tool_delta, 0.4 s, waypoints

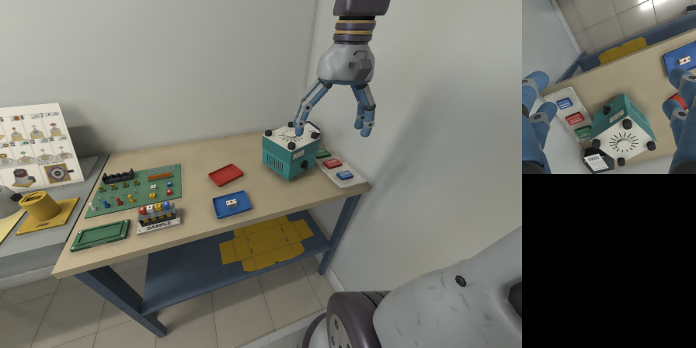R 150 177 385, 0 100 0, -100 0 3, 119, tips 18 -68 147, 18 67 147, -18 67 147, -18 -67 147. Base. Head -19 39. Camera 503, 0 63 78, 100 0 0

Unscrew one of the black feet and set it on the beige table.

R441495500500500601472t500512500i500483500m500483500r500517500
